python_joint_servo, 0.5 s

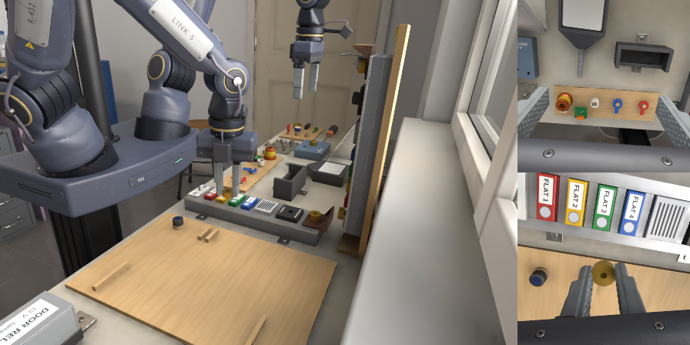R joints -10 39 14 110 -39 47 -52, 410 -74 844, 0 0 -100, 97 26 0, 22. L joints -10 19 -8 92 -19 71 9, 461 245 1003, 0 0 -100, 0 -100 0, 110. Torso joints 472. Base. Camera 721 -601 1149, -38 83 -40, 90 43 3
right.servo_j([-0.178, 0.688, 0.244, 1.920, -0.683, 0.815, -0.914])
right.gripper.move(0.022)
left.servo_j([-0.177, 0.331, -0.131, 1.613, -0.326, 1.237, 0.166])
left.gripper.move(0.110)
torso.move(0.472)
base.move(0.000, 0.000, 0.000)

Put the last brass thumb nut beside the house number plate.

right.servo_j([-0.440, 0.674, 0.240, 2.169, -0.718, 0.671, -0.541])
right.gripper.move(0.015)
left.servo_j([-0.177, 0.332, -0.131, 1.612, -0.326, 1.236, 0.166])
